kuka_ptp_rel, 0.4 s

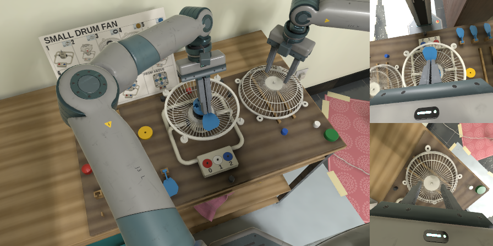R joints 100 41 -100 95 -83 86 113, 644 -246 125, 0 0 -100, -87 -50 0, 64. L joints 106 16 -108 82 128 -92 -121, 564 55 171, -41 1 -91, 1 100 0, 3. Torso joints 636. Base. Camera 150 250 849, 49 -15 -86, -33 -94 -2

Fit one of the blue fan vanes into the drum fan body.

L: PTP_REL {A1 0.00, A2 0.08, A3 0.06, A4 0.25, A5 -0.04, A6 0.06, A7 0.17}
L: GRIP(0.2)
